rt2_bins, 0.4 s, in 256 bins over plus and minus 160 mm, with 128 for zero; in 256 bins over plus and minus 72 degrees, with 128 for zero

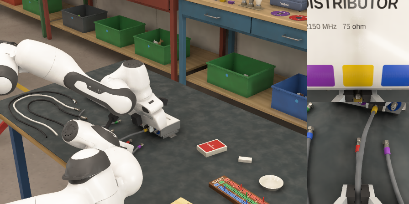R 656 126 36, 69 40 -60, 50 -86 0, 6. L 818 177 38, 20 4 -98, 21 -98 0, 11. Camera 48 -1336 968, 42 80 -44, 88 -48 -3

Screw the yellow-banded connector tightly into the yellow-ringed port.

0 128 128 128 128 128 128 244 128 127 129 169 136 130 234
